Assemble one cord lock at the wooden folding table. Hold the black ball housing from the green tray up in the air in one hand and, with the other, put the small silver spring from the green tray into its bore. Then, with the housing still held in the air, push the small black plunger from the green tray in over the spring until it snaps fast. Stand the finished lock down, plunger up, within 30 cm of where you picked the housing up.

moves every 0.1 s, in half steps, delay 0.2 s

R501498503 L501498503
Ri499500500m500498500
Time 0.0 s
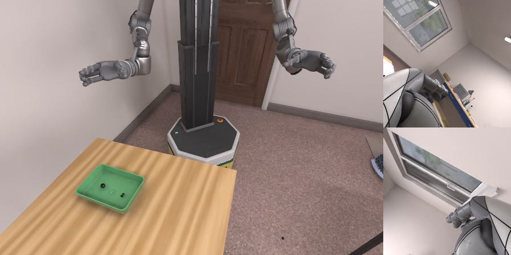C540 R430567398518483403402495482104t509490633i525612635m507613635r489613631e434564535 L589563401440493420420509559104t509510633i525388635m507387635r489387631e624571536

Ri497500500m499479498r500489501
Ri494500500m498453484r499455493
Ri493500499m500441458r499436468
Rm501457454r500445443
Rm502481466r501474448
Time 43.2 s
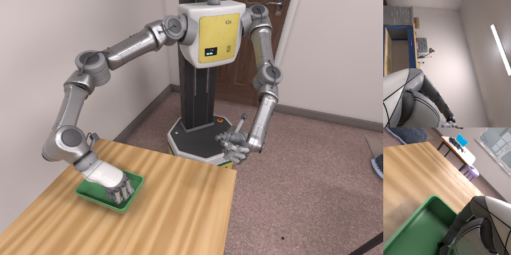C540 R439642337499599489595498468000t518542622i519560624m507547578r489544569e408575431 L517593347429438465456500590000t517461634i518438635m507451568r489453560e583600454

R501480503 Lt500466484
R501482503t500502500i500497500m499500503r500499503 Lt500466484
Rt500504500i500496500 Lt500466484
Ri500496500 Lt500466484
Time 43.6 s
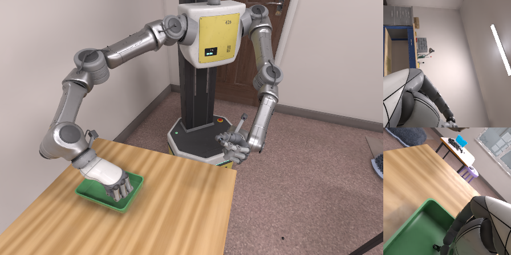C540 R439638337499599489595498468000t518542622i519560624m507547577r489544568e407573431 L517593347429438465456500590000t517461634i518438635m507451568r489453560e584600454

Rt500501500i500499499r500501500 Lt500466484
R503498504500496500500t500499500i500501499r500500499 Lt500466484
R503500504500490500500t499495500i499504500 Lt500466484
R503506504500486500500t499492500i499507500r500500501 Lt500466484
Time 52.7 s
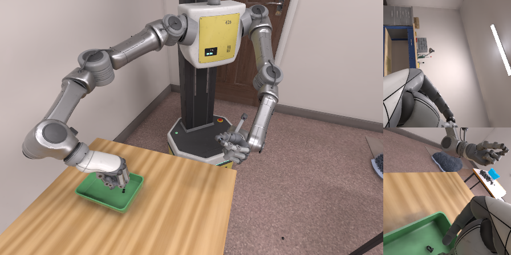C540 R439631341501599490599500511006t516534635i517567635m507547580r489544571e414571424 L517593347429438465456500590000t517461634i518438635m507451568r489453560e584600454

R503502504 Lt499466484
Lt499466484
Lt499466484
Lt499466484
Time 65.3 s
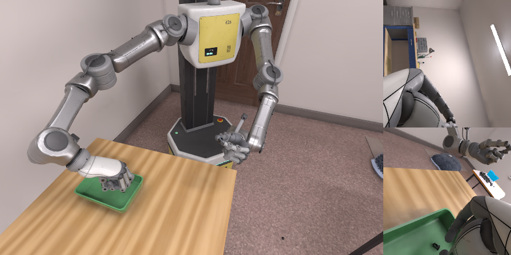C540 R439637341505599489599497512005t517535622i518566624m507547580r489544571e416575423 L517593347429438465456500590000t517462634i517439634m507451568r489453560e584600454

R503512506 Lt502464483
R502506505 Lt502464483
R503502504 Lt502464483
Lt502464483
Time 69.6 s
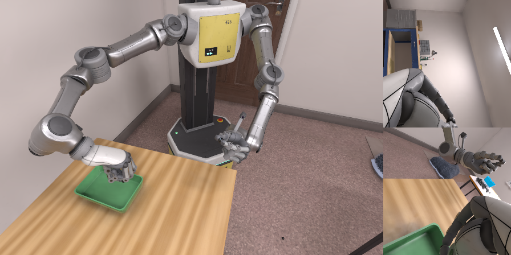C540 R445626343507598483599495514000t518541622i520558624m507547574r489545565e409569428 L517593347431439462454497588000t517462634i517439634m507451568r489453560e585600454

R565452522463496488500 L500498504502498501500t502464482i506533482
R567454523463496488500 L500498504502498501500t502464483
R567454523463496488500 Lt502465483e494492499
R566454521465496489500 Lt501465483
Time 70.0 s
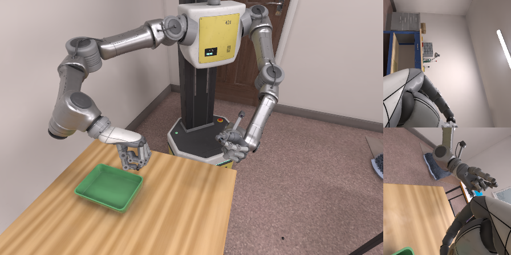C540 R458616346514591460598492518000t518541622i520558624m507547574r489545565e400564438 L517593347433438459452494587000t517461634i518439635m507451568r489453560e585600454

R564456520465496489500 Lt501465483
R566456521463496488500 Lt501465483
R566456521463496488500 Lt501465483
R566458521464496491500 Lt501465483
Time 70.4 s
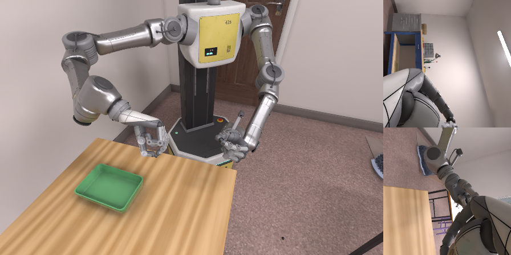C540 R472606349522576439597490523000t518541622i520558624m507547574r489545565e395561445 L517593347433438458451493587000t517461634i518439635m507451568r489453560e585599453

R564458520464496491500 Lt501465483
R566456521463494488500 Lt501465483
R565458518463494488500 Lt501465483
R565458518464496491500 Lt501465483
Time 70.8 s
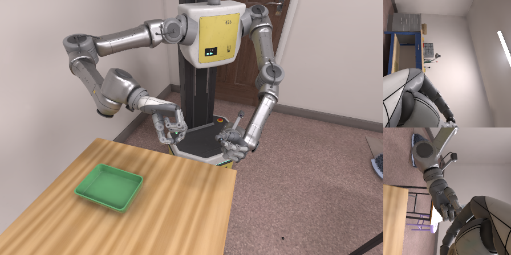C540 R487596352529556422596490528000t518541622i520558624m507547574r489545565e393565448 L517593347433438458451493587000t517461634i518439635m507451568r489453560e585599453

R567458519464496491500 Lt501465483
R566460516467496490500 L503496504t501465483
R561468509471496492500 Lt501465483
R552480495476498494500 Lt501465483
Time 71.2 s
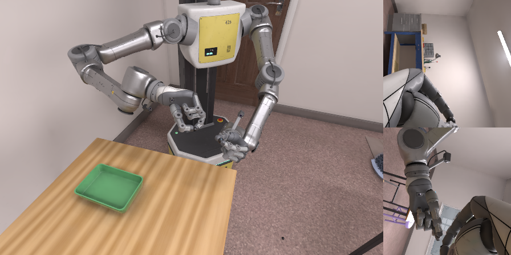C540 R501587355535531412594491533000t518541622i520558624m507547574r489545565e395575446 L517593347433438458451493587000t517461634i518439635m507451568r489453560e585599453

R542496484482498495500 Lt501465483
R532510474 Lt501465483
R523516469 Lt501465483
R516518474 Lt501465483
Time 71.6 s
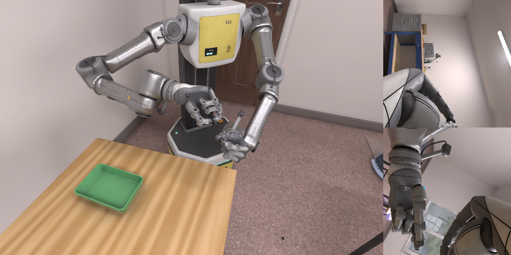C540 R512582354537513408593493537000t518541622i520558624m507547574r489545565e402586441 L517593347433438458451493587000t517461634i518439635m507451568r489453560e585599453

R511514483 Lt501465483
R506508492 Lt501465483
Lt501465483
R501500503 Lt501465483
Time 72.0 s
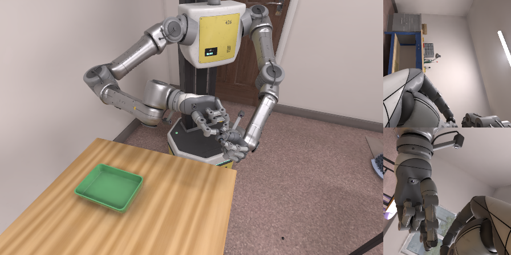C540 R516586348538512408593492537000t518541622i520558624m507547574r489545565e408592437 L517593347433438458451493587000t517461634i518439635m507451568r489453560e585599453

R501498503 Lt501465483
Lt501465483
Lt501465483
R501498503498498499500 Lt501465483
R502498501498492499500 L501496503496500498500t501465483
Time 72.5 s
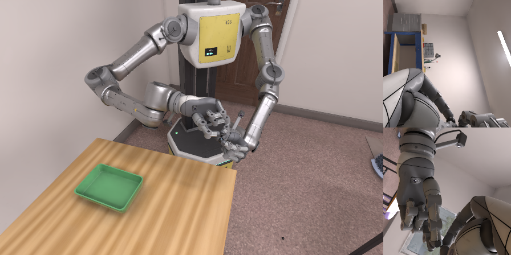C540 R516587348538512408593492537000t518541622i520558624m507547574r489545565e408593437 L517593347433438458451493587000t517461634i518439635m507451568r489453560e585599453

R498500499498484499500 L501496503493500496500t501465483
R498502499498478499500 L501496503491500495500t501465483
R497504501496478498500 L503498504491500495500t501465483
R500502500496484498500 L503496504495500497500t501465483
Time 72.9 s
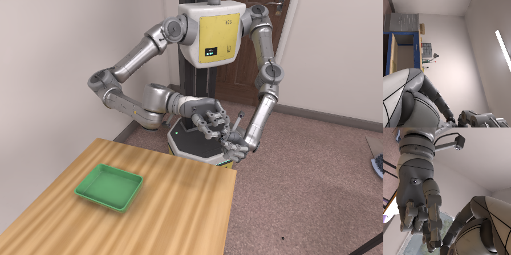C540 R516587347543511411590492543000t518541622i520558624m507547574r489545565e410598437 L517593347433438460451496587000t517461634i518439635m507451568r489453560e584599453

R502502501498490499500 Lt501465483
Lt501465483
R501500503 Lt501465483
R501500503 Lt501465483
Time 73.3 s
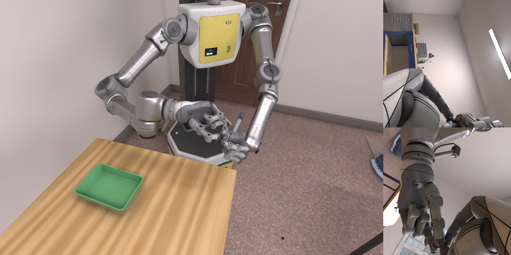C540 R516588347554509417584492554000t518541622i520558624m507547574r489545565e414604437 L517593347431438462451500587000t517461634i518439635m507451568r489453560e583598453

Lt501465483
Lt501465483
Lt501465483
Lt501465483
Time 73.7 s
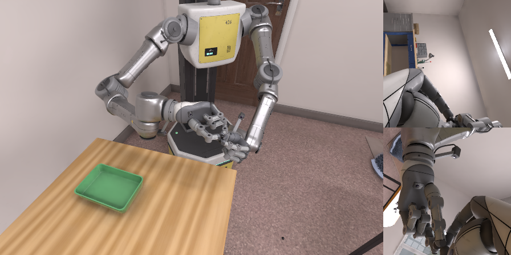C540 R516588347555509417584492554000t518541622i520558624m507547574r489545565e415604437 L517593347431438462451500587000t517461634i518439635m507451568r489453560e583598453

Lt501465483
R500498504 Lt501465483
Lt501465483
Rt501502499i500499499 Lt501465483
Rt500501500i500499500 Lt501465483
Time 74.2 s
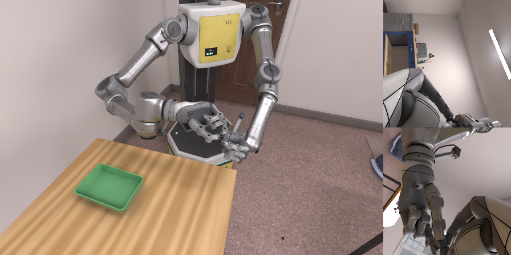C540 R516588347555510417584492554000t518541622i520558624m507547574r489545565e414604437 L517593347431438462451500587000t517461634i518439635m507451568r489453560e583598453

Rt500499500i500501500 Lt501465483
Lt501465483
Rt500498500i500502500 Lt501465483
Rt500498500 Lt501465483
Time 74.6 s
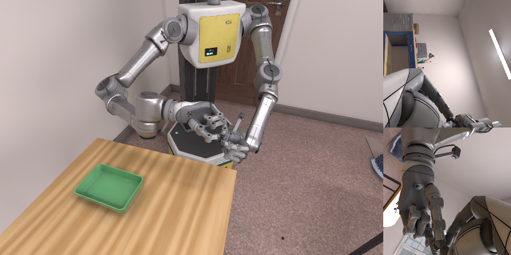C540 R516588347555510417584492554000t518541622i520558624m507547574r489545565e414604437 L517593347431438462451500587000t517461634i518439635m507451568r489453560e583598453

Rt499496500i499504500 Lt501465483i506533481
Rt499495500 Lt501465483
Rt499497500i499504500m500500502r500499502 Lt501465483
Rt500499500r500499504 Lt501465483
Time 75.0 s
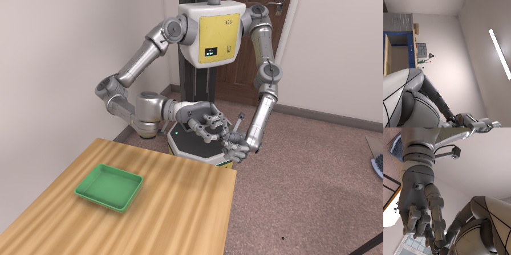C540 R516588347555510417584492554000t518538622i519561624m507547574r489545565e414604437 L517593347431438462451500587000t517461634i518439635m507451568r489453560e583598453

Rm500500502r500499505 Lt501465483
Rm499500502 Lt501465483
Rm499500502r500500502 Lt501465483
Rm500500502 Lt502465483
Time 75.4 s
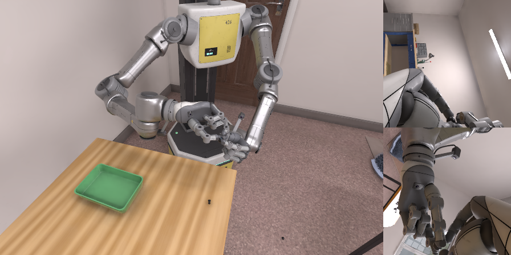C540 R516588347555510417584492554004t517536622i519564624m507547576r489544570e414604437 L517593347431438462451500587000t517461634i518439635m507451568r489453560e583598453

Rm500500502r500500501 Lt502465483
Rm500500502 Lt502465483
R501496503m500500502 Lt502465483
R500494504 Lt502465483
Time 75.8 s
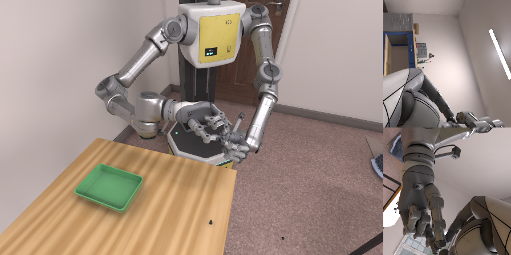C540 R516588347555510417584492554004t517536622i519565624m507547578r489544571e414604437 L517593347431438462451500587000t517461634i518439635m507451568r489453560e583598453

R497490510 Lt502465483
R495484513 Lt502465483
R492478516 L504498505t502465483
R489476517500502500500e487490507 L510498507t502465483i506533482
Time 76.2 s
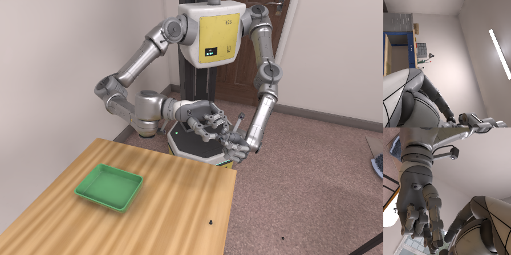C540 R516587348555510417584492554004t517536622i519565624m507547580r489544571e414604438 L517593347431438462451500587000t517461634i518439635m507451568r489453560e583598453

R488478514504508502500e483482507 L520498513t502465483
R490486502510516503500e477464501 L536496521t502465483
R491494486517528502500t500501500e471432492 L553498528t502465483
R494506472523540503500 L569498536t502465483
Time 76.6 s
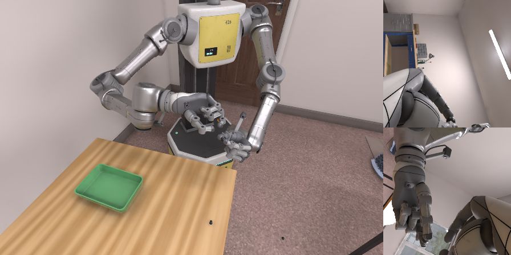C540 R513583351551512415586492550004t517536622i519565624m507547580r489544571e410600439 L520593349431438462451500587000t517461634i517439635m507451568r489453560e586599453

R496510469525542504500i500499500 L571496537t502465483
R498508474519534503500 L559498530t502465483
R495504479515526501500 L545498526t502465483
R492506480513522500500 L538498522t502465483
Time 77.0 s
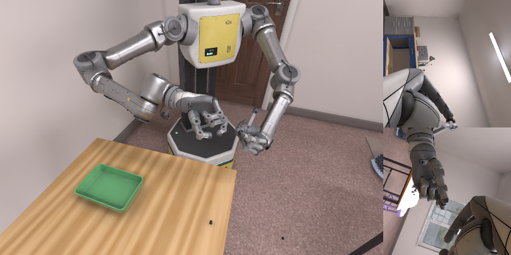C540 R511586344526527407596488524003t517537622i519565624m507547580r489544571e404576435 L533593355431438461451500587000t517461634i517439635m507451568r489453560e604601456

R492504480512522502500 L540496523t502465483
R493506474519530503500t500501500 L553498528t502465483
R494512463525542504500e550432460 L573498538t502465483
R493518453529550506500i500499500 L588498543t502465483
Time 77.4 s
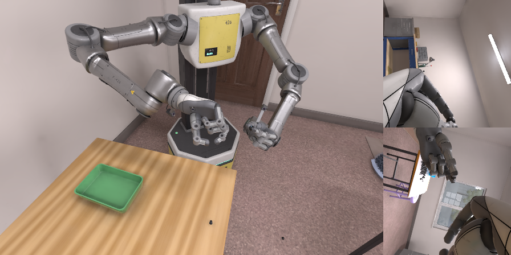C540 R509588339510536407599486505002t517537622i519564624m507547580r489544571e407552430 L542593360431438462451500587000t517461634i517439635m507451568r489453560e615602460

R493524452532552508500 L592498548t502465483
R495524453531554505500t500501500i500498499 L591498547t502465483e578484540
R500530457528558503500 L585498544t502465483e570480538
R508538463521560502500 L575496539t502465483
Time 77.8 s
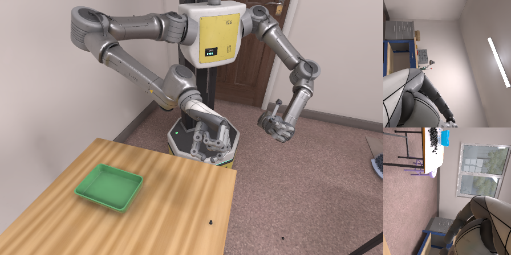C540 R505593329477555420594492468001t518538622i519564624m507547580r489544571e419540421 L560593369431439461451500587000t517461634i517439635m507451568r489453560e632601468

R519550472515560501500t500502499i500497499m500500499r500500498 L560498531t502465483
R525560477509560500500t500501500i500499500m500500501r499500500 L544498523t502465483
R531568480503562499500t500501500m500500501r499500500e627544446 L528498515t502465483
R533572483501564498500t500502500i500498500m500500498r500500499 L516498508t502465483
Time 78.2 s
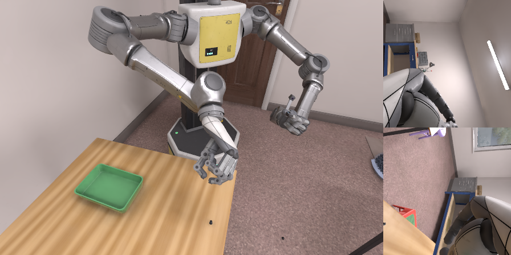C540 R505602322447565445572500430000t518539622i519562623m507547579r489544571e438538410 L575593376431439461451500587000t517461634i517439635m507451568r489453560e645598476

R535570484500564500500t500502500i500498500m500501500r501500501 Lt502465483
R530570486500558500500i500498499r501500500 L501496503t502465483
R526568489501550498500t500500501i500500501r500500501 Lt502465483
R521564495499538497500t500503500i500497500 Lt502465483
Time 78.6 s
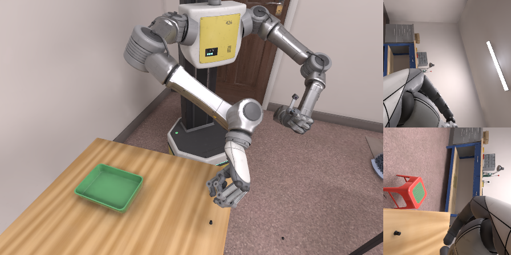C540 R510617318429566476532500405000t518541622i519560623m507547579r489543571e464548401 L578593377431438462451500587000t517461634i517439635m507451568r489453560e648597478

R514558498498522499500t501504500i501496500 Lt502465483
R508550502500510500500t501505500i501495500 Lt501465483i507533481
R504542502t500503499i500498499r500500499e531534505 Lt501465483
R503530504t500503499i500497499m500500497r500500497 Lt501465483
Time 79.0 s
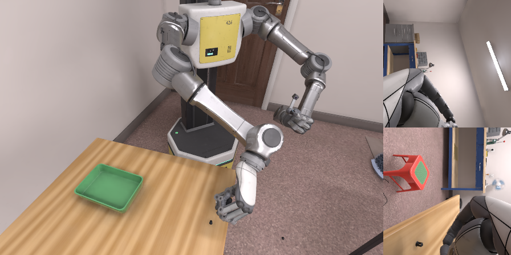C540 R513630317426566494509500400000t518544622i520558624m507547580r489544571e482562399 L578593377431438462451500587000t517461634i517439635m507451568r489453560e648597478

R501518503t500504498i500496498 Lt501465483
R501508503m500500496r500500497 Lt501465483
Rm500500497r500501497 Lt501465483
Rm500500497 Lt501465483
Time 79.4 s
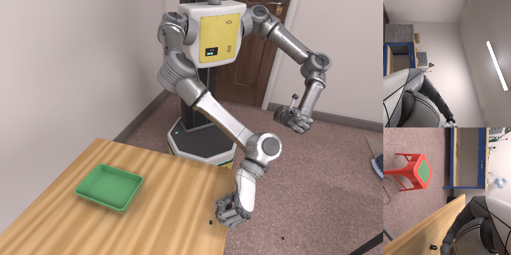C540 R513636317426567495508501400000t519544622i519557624m507548577r489544568e486566400 L578593377431438462451500587000t517461634i517439635m507451568r489453560e648597478

Lt501465483
Lt501465483
Rt501503499i501497499 Lt501465483
Ri501498499 Lt501465483
